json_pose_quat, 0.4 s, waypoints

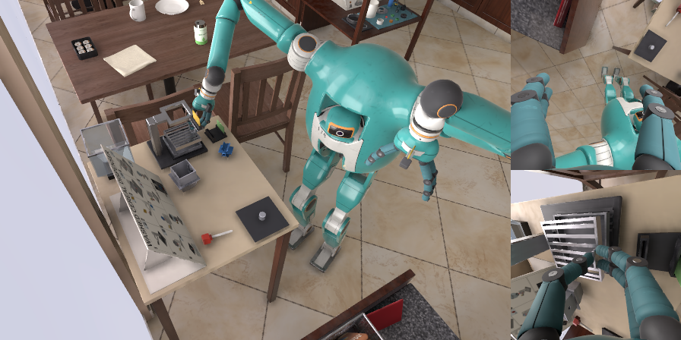R 351 -501 83, 42 -13 -90, -85 28 -44, 1, tips 0 -10 146, 12 8 147, -12 9 147. L 392 283 482, 0 0 -100, 6 -100 0, 126, tips 0 75 145, 12 -74 147, -12 -74 147. Base. Camera 1039 362 1167, -49 -39 -78, -66 75 4
{"right": {"position": [0.351, -0.501, 0.083], "rotation": [0.134, -0.570, 0.790, -0.180], "gripper": 0.001, "thumb": [0.000, -0.010, 0.146], "index": [0.012, 0.008, 0.147], "middle": [-0.012, 0.009, 0.147]}, "left": {"position": [0.392, 0.283, 0.482], "rotation": [0.000, -1.000, -0.029, -0.001], "gripper": 0.126, "thumb": [0.000, 0.075, 0.145], "index": [0.012, -0.074, 0.147], "middle": [-0.012, -0.074, 0.147]}, "base": [0.000, 0.000, 0.000]}

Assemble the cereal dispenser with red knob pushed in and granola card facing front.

{"right": {"position": [0.354, -0.502, 0.076], "rotation": [0.123, -0.557, 0.798, -0.194], "gripper": 0.000, "thumb": [0.000, -0.001, 0.142], "index": [0.012, 0.003, 0.146], "middle": [-0.012, 0.004, 0.145]}}
